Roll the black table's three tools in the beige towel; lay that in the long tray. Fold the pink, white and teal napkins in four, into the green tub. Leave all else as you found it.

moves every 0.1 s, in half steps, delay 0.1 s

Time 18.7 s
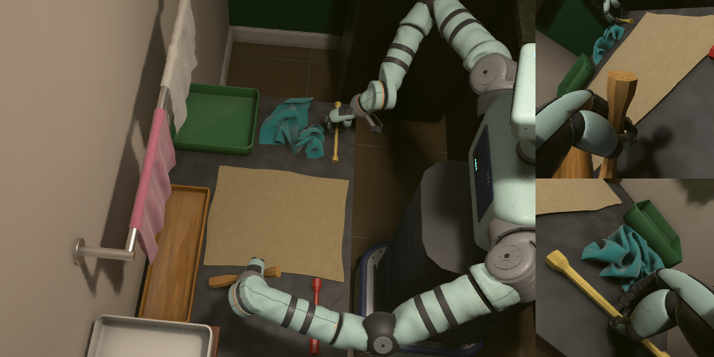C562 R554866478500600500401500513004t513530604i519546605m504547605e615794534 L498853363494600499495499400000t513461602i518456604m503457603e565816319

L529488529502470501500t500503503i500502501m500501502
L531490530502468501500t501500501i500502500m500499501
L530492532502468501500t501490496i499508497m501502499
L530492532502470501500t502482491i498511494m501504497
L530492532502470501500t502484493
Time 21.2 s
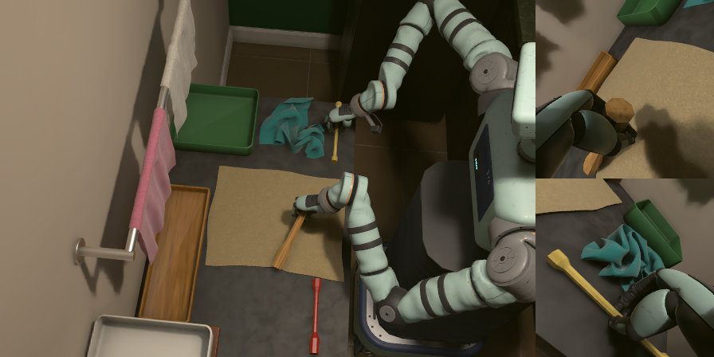C562 R554866478500600500401500513004t513530604i519546605m504547605e615794534 L529856406499600490599500486000t510461602i515457605m503458605e579840343

L505500503500494500500e496496507
L503498499
Lt505486494
hold
hold
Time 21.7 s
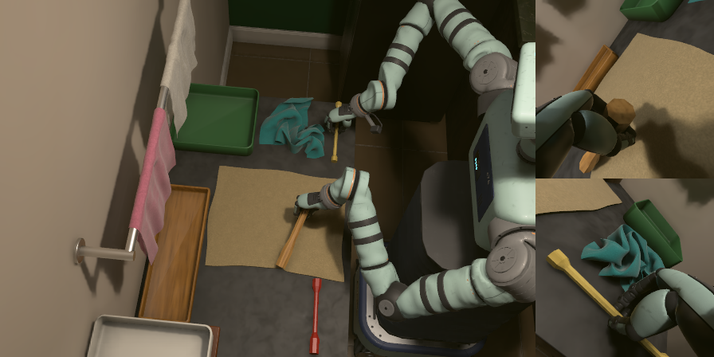C562 R554866478500600500401500513004t513530604i519546605m504547605e615794534 L530857408499599490600500491000t510461602i514457605m503457605e579840345

Rt503518493i498487494
L500496496
L499498495
L499498497
hold
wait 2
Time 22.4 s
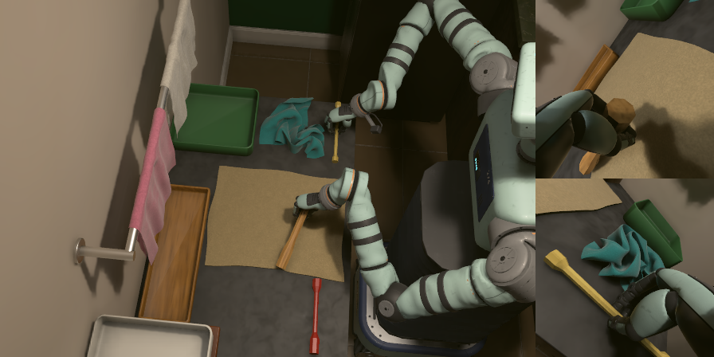C562 R554866478500600500401500513004t514529604i520546605m504547605e615794534 L529857407499599490600500491000t510461603i515457605m503457605e579840344

L502502497500506500500
L502508497502514501500
L503514495503522499500
L501518494504528498500
L500518496503526499500
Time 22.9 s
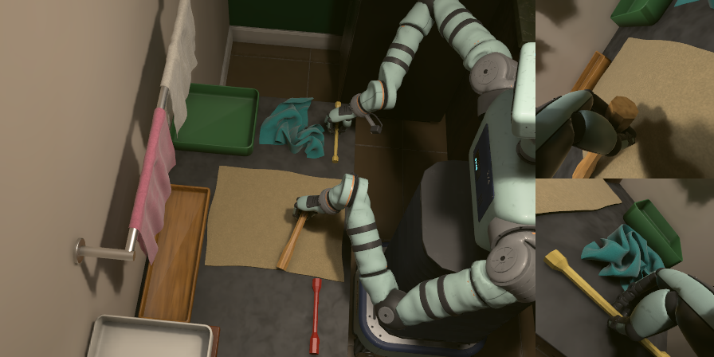C562 R554866478500600500401500513004t514529604i520545605m504547605e615794534 L530860407498600491598500479000t510461602i515457605m503457605e578839340

L500514496503522499500
L500510496503518499500
L500506496503512499500
L502502497503506499500
hold
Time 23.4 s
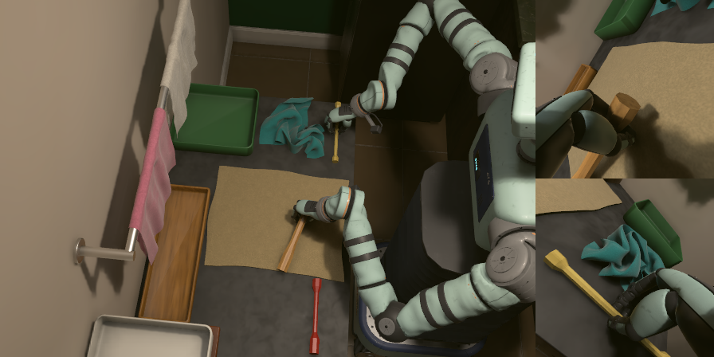C562 R554866478500600500401500513004t514529604i520545605m504547605e615794534 L529864407497600493593500462000t510461603i515457605m503457605e577837332

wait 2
Lt502493498i501506498m500503499
Lt500501500i500501500m500501500
Li500499500m500499500
Lt500502500i499499500m500498500
Li499498499m500497499
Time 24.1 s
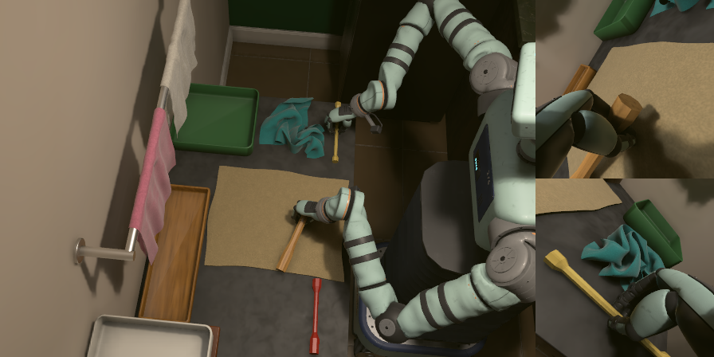C562 R554866478500600500401500513004t514529604i520545605m504547605e615794534 L529864406497600494593500462000t510463603i515455605m503456605e577837332

Lt500503500i499498500m500497500
Lt501510501i500491500m500492500
Lt502516501i501487500m500490500
Lt503521501i503482500m500482500
Lt502517501i503486500m500485500
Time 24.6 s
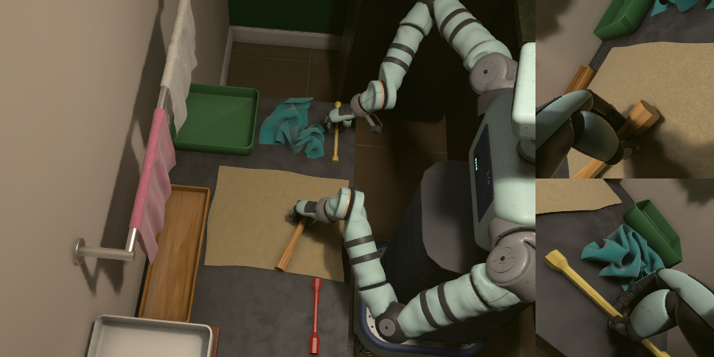C562 R554866478500600500401500513004t514529604i520545605m504547605e615794534 L529864406497600494593500462017t511475604i514445605m503446605e577837332

Lt501510500m501489500
Rt504518493i496487494
Li501499500m500499500
hold
Rt503519493i500488495
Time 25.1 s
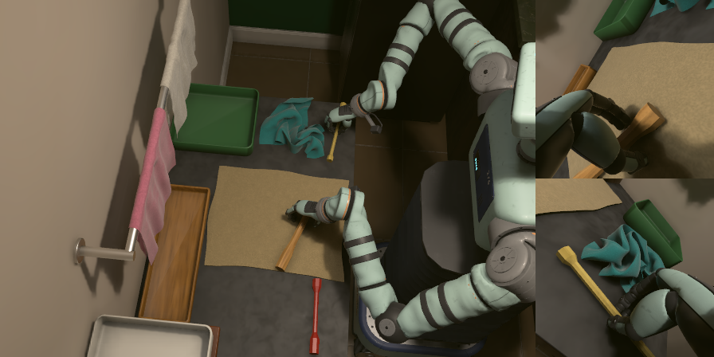C562 R554866478500600500401500513004t515529604i516546605m504545605e615794534 L529864406497600494593500462042t512488604i517434605m503433605e577837332

hold
Rt500519493m500497498
hold
hold
Rt500509497i499493497m500498499 L497496489502502501500t501498500
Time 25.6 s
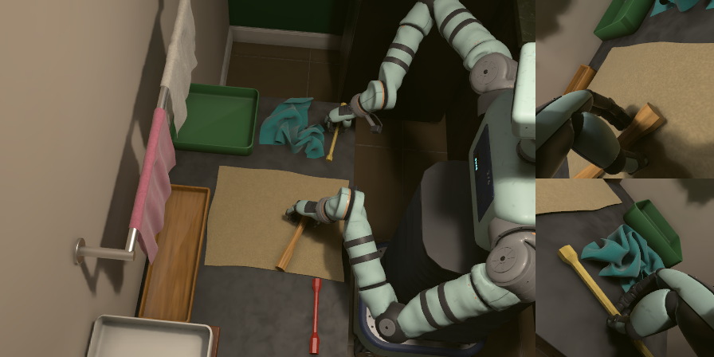C562 R554866478500600500401500513004t515530604i518546605m504545605e615794534 L529864406497600494593500462042t512488604i518434605m503433605e577837332

Rt501500500i499500500m500499500 L491496476503504499500t501494500i500503500m500502500
Ri500499500 L486496464504504498500t500498500i500502500
Rt501501500 L481496457506506497500t500498500m500501500
L482496459506506497500t500494500i500504500m500502500
L485496463505504499500t500499500i500501500m500501500
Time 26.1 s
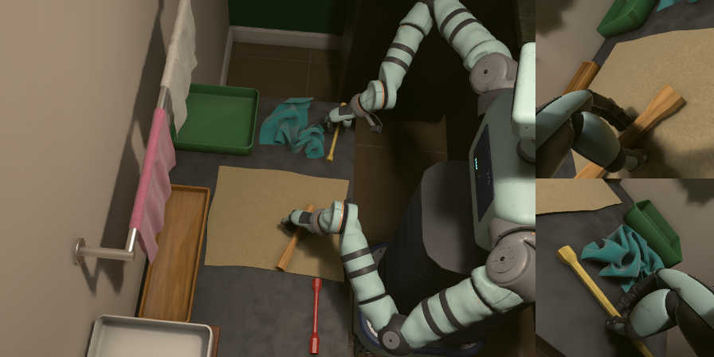C562 R554865478500600500401500513007t515528605i518547606m504546605e615794534 L525864399499600498591500458037t513484604i518436605m503435605e577835324

Rt501503499m500498499 L488496472503502499500t500502500
L492496482503502499500e497488482
Rt501504499i500498499 L497496489t500502500
hold
Rt501505499i500497499m500498499
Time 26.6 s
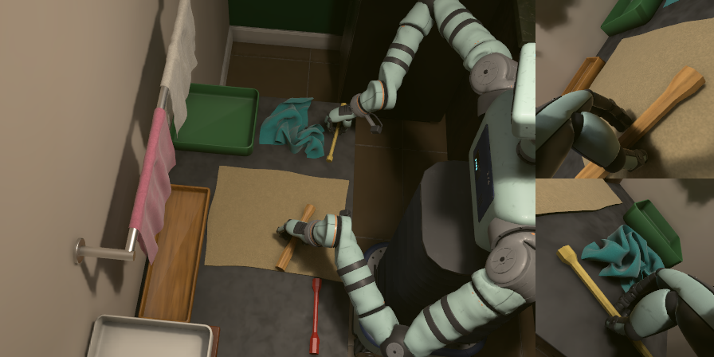C562 R554866478500600500401500513006t516528605i518547606m503545605e615794534 L523863393500600500590500456036t513485604i518437605m503436605e578832318

hold
Rt501506499m501497499
Lt500496500i500503500m500504500
Rt501506498 Lt500491500i500509500m500509500
Rt501507498i499496499 Lt500496500i500505500m500504500
Lt500495500
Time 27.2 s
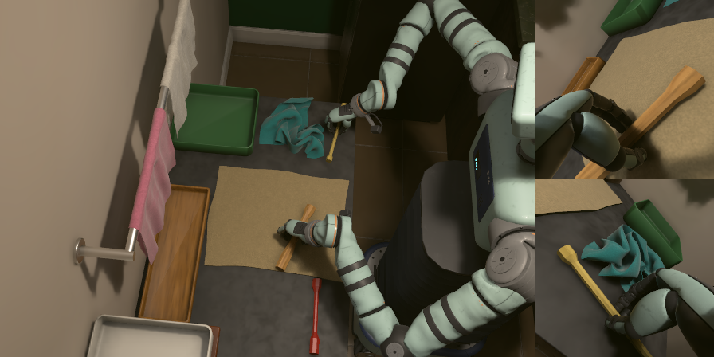C562 R554865478500600500401500513005t516528605i518547606m504545605e615794534 L523863393500600500590500456029t513482604i518440605m503440605e578832318

Rt500507498 Lt500499500i500502500m500503500
Lt500497500i500504500m500505500
Ri500496498m500496498 Lt500496500
Rt500508497 Li500504500m500504500
Ri500495498m499496498 Lt500499500i500501500m500501500
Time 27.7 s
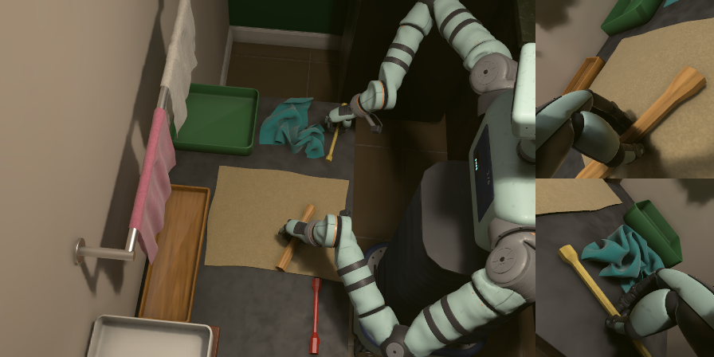C562 R554866478500600500401500513005t516528605i517547606m504545605e615794534 L523863393500600500590500456019t513477604i518445605m503445605e578832318

Lt500496499i500503499m500502499
Rt498507498i500496498m499499499 Lt501492497i500505498m500503498
Rt497506499i500496499 Lm500503499
Rt497509498i499494498 Lt501492498i500505499
Rt498510497m500497499
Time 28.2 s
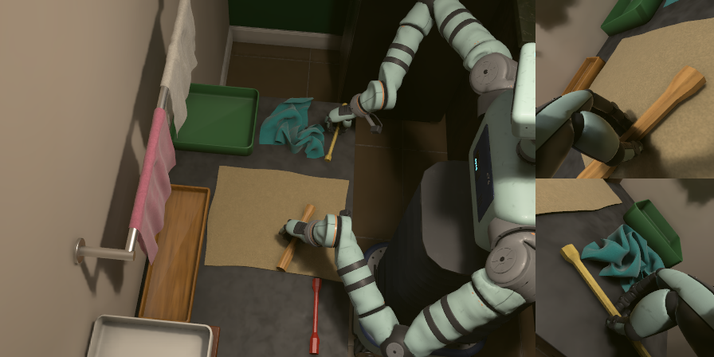C562 R554866478500600500401500513005t516529604i518547605m503545604e615794534 L523863393500600500590500456014t513474604i518448605m503447605e578832318

Rt499509497 Lm501503499
Rt500508497i500495498m501497499 Lt500493498
Rt500507498
Rt500506498i500496498 L501494498
Rt500507498i500495498 L502488501
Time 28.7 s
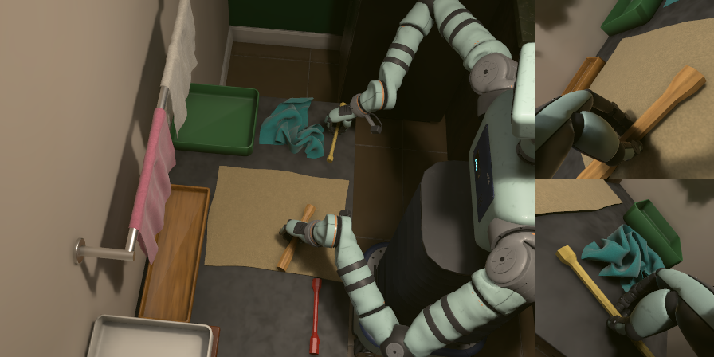C562 R554866478500600500401500513005t515529604i517547605m504546605e615794534 L523863393500600500590500456014t513474604i518447605m504447605e578832318

Rt500509497 L503484502500496500500
Rt500510497i500494498 L506482506500492500500
L506482510500490500500
Rm500496498 L506488513500488500500
L510494515500484500500
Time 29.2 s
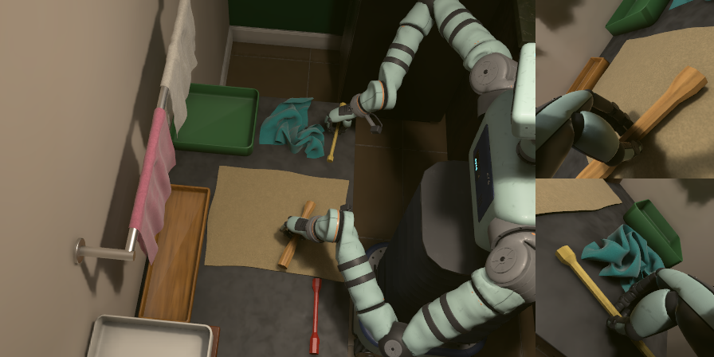C562 R554866478500600500401500513005t515529604i518547605m504546605e615794534 L523860395500600500592500461014t513474604i518448605m504447605e577832320

Rt501510497 L511498516500484500500
L510498518500484500500
L510496518500484500500
L510496518500484500500
L510498518500484500500
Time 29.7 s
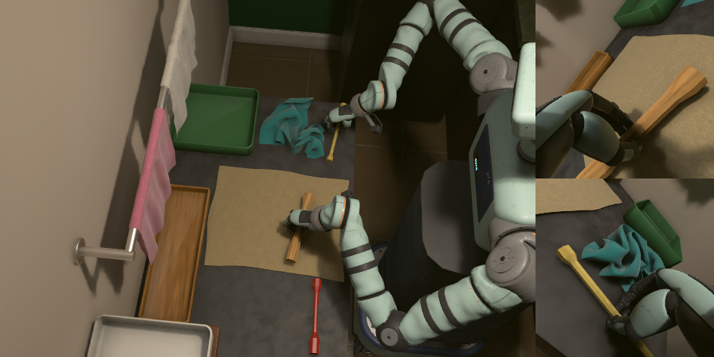C562 R554866478500600500401500513005t515529604i518547605m504545605e615794534 L526860400500600500597500475014t513474604i518448605m504447605e577835327

L511500516500486500500
L511508513499490502500
L508514510499492502500
L506512506
L503506502502498501500
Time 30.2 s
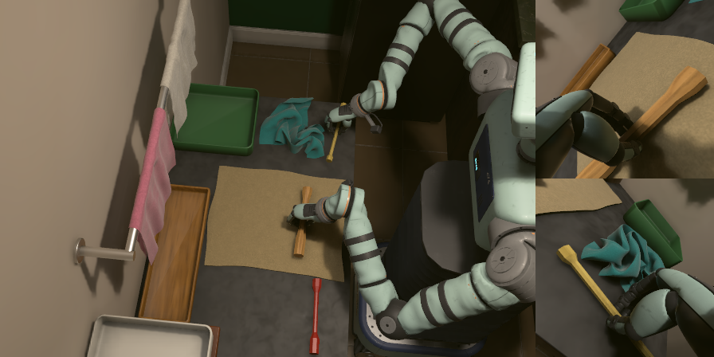C562 R554866478500600500401500513005t516529604i518547605m504545605e615794534 L528862404500600500599500487014t513474604i518448605m504447605e578838334

hold
L503498499
Lt502493498i499505498
hold
Lt501495499i500504499m500502499
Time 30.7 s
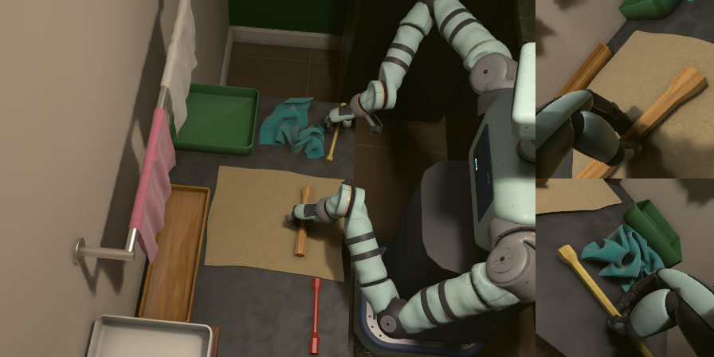C562 R554866478500600500401500513005t516529604i518547605m504545605e615794534 L528863405500600500599500488014t513474604i518448605m504447605e578839335

Lt499499500i500501500m500501500
Lt499501500i501499500m500499500
Lt499501500i500498500m500498500
Lt500502500i500498500m500497500
Lt500502500i500497500m500497500
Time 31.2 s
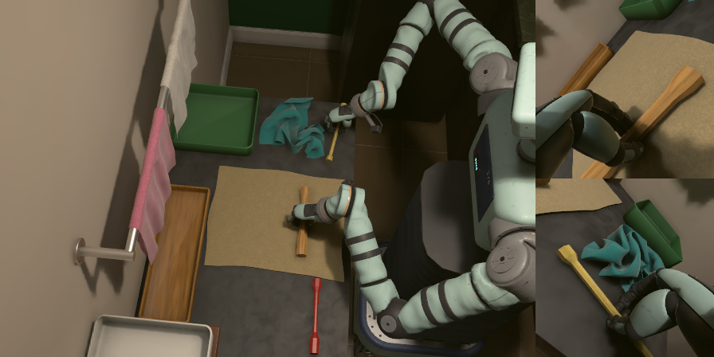C562 R554866478500600500401500513005t516529604i518547605m504545605e615794534 L528863405500600500599500488017t513476604i518446605m504446605e578839335

Lt500505500i500494500m500494500
hold
Rt502510497 Lt500504500
hold
hold
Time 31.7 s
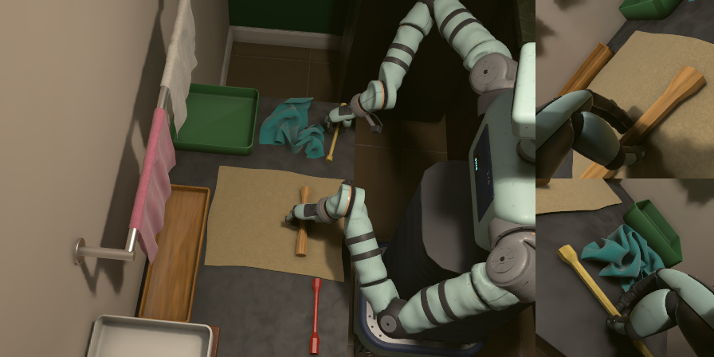C562 R554866478500600500401500513005t516529604i518547605m504545605e615794534 L528863405500600500599500488028t513481604i518440605m504440605e578839335

hold
L502480497
L503462490
L507454476501498498500e494492490
L509454457
